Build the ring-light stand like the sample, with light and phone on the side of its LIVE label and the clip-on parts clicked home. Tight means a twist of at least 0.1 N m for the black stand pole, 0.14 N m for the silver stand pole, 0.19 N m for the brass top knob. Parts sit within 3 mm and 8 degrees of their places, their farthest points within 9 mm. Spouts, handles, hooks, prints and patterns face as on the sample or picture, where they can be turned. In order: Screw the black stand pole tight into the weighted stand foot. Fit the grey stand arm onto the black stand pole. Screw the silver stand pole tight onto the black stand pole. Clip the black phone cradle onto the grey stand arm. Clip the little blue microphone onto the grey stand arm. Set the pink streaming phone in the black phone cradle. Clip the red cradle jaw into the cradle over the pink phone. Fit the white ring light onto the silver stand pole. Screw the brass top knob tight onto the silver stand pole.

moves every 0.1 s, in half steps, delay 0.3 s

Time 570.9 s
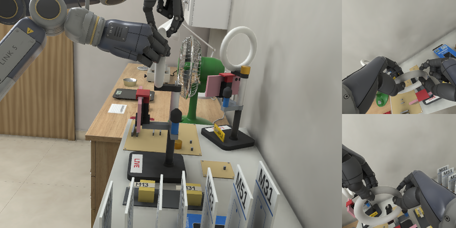C521 R497533424560550563579478443007t515530624i516561625m507544572r490540563l479539557e411572367 L497522439503600499400503494016t516469624i524438625m507438625r490457556l478458551e454500510

Rm500500497r500500497l500500498
Lt501492498i499503499m499504498
Rm500500497r500501497l500501498 Lt499500500i500501500m500501500
Lt500501500i500498500m500498500
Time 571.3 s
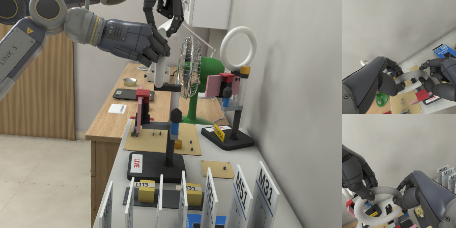C521 R497533424560550563579478443008t515530624i515561625m507544568r490540560l479540554e411572367 L497522439503600499400503495016t516469624i524438625m507438625r490457556l478458551e454500510

Rm500500497l500501498 Lt500502500i500497500m500497500
Rr499501499l500501499 Lt500503500i500496500m500496500
Lt500505500i500495500m500494500r500501502l500501501
Lr500501504l500500503
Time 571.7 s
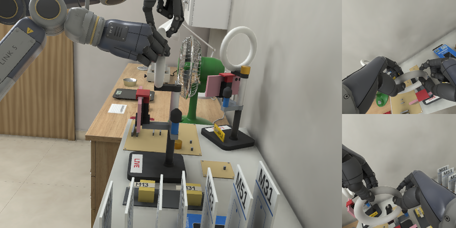C521 R497533424560550563579478443008t515530624i515561625m507544565r490541557l478541552e411572367 L497522439503600499400503494020t515471624i524436625m506436625r490457556l478458551e454500510

Rm500501499r500502499 Li500497500l500501503
Lr500501506l501503504
Ll501502504
L497494501r500501505l501501503
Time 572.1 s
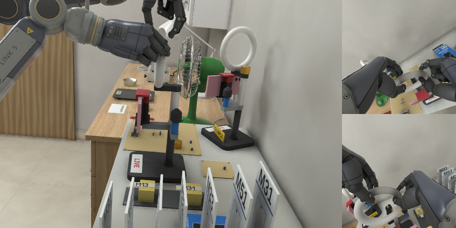C521 R497532424560550563579478443008t515530624i515561625m507545563r490542556l478542551e411572367 L497522439503600499400503494030t515476624i524431625m506431625r490458560l478459554e454500510

L497484501r500500502
L497472501r500500502l500500502
L497464501500502500500
L493462512500506500500
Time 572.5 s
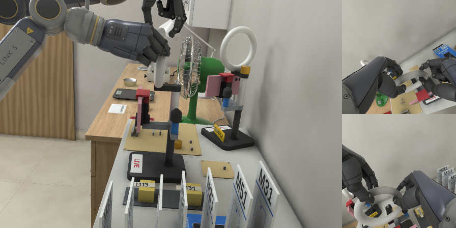C521 R497532424560550563579478443008t515530624i515561625m507545563r490543556l478542551e411572367 L497521439503600499400503495031t515476624i524430625m506430625r490460565l479461558e453500510

L485466533498514499500
L483474543497516501500
L487488538499514502500
R497498501 L493496523500508500500
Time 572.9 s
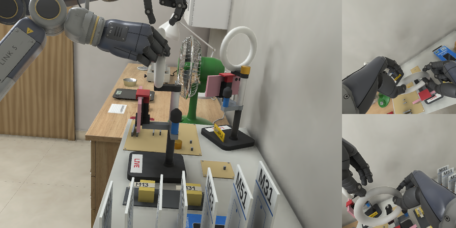C521 R497533423559550563579478443008t515530624i515561625m507545563r490543556l478542551e411572367 L496513442503600499400503500031t515476624i524430625m506430625r490460566l478461559e452497513

hold
hold
L496500499
hold
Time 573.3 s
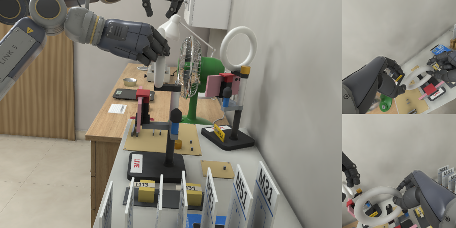C521 R497532424560550563579478443008t515530624i515561625m507545563r490543556l478542551e411572367 L494512448503600498400503507031t515476624i524430625m506430625r490460566l478461559e451499518

Lt500501500i500498501
Rt502513496 Lt499509502i498489503m499508496
Lt499521502i496477502m499519479
Lt500530500i494472499m499525461
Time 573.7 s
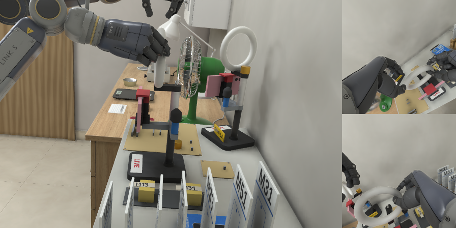C521 R497532424559550563579478443008t515530624i515561625m507545563r490543556l478542551e411572367 L494512448502600498400503506031t515476624i524430625m506430625r490460566l478461559e451499518

Lt501526497i494477496m500515459
Li497487497m501505474
Li497495498m501500488
hold
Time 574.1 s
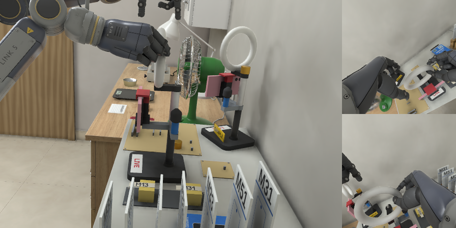C521 R497532424560550563579478443008t515531624i515561625m507545563r490543556l478542551e411572367 L494512448502600498400503506063t515505625i518399626m505456586r490460566l478461559e451499518

hold
L496502516499506502500t500489501i499511501
L495512535497512501500t500484501
L501536552497518501500i500513501
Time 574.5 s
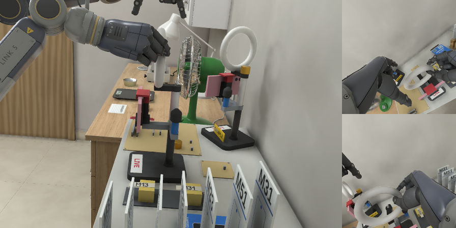C521 R497532424560550563579478443008t515530624i515561625m507545563r490543556l478542551e411572367 L494512448502600498400503506071t515512623i515394624m506456574r490460566l478461559e451499518

L507558563497522501500t500489500i500513500
L515576560497522501500t500487500i500513500
L522588547497520501500t500487500i500512500
L525594536499516502500t500496500i500503500
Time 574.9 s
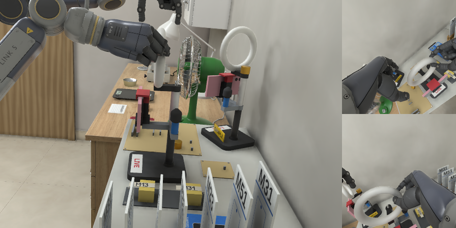C521 R497532424560550563579478443008t515531624i515561625m507545563r490543556l478542551e411572367 L495520458501600496402502519046t515495624i515411625m506456574r490460566l478461559e448509530

L525594529499514502500t500493499i501508499m500500498r500500498l501500499e476568527
L527596524499514502500t500498500i500503500m500501500r500501500l501500500e477562521
L528596522500512500500t500501500r500500501e478564513
L528598517498510499500t500494500i500507500m500500499r500500499l500499500e478564506
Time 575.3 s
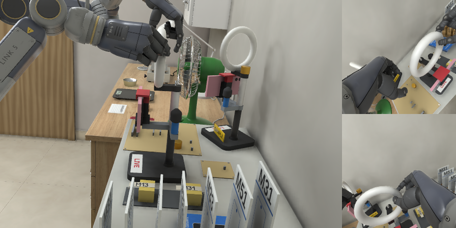C521 R497532424560550563579478443008t515531624i515561625m507545563r490543556l478542551e411572367 L501540467499600495405500532030t515484624i515422625m506456574r490460566l479461559e442526539

L525598514498510499500t499500500i500500501m500499500r500499500l500500501e480558503
L523600511500510500500t500501500i500498500m500500501e482556497
L522598509500508500500t500503500r500500501e484552491
L521600506500508500500e485548488
